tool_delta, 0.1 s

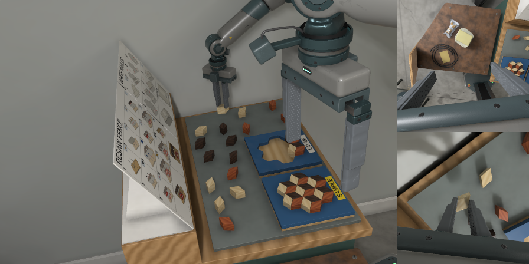R -13 863 1470, 0 100 0, 83 0 -56, 26. L 133 406 504, 0 100 0, -39 0 92, 128. Base. Camera 955, -7 56 83, 99 13 0

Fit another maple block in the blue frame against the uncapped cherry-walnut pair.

R488557491500500473488 L500500500500500500500 B500500500
